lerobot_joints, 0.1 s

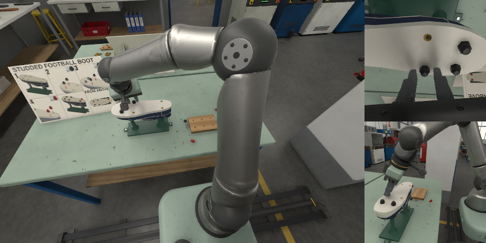R joints 10 25 61 104 -49 54 -117, 499 288 190, 41 1 -91, -15 99 -5, 27. Torso joints 448. Camera 6 138 632, 60 -10 -79, -16 -99 0
{"j1.pos": 10.2, "j2.pos": 24.9, "j3.pos": 60.9, "j4.pos": 104.3, "j5.pos": -49.0, "j6.pos": 54.2, "j7.pos": -117.3, "grip.pos": 24, "t1.pos": 447.9}

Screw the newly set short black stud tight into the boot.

{"j1.pos": 11.1, "j2.pos": 34.0, "j3.pos": 64.9, "j4.pos": 94.4, "j5.pos": -41.8, "j6.pos": 67.4, "j7.pos": -132.0, "grip.pos": 24, "t1.pos": 448.2}
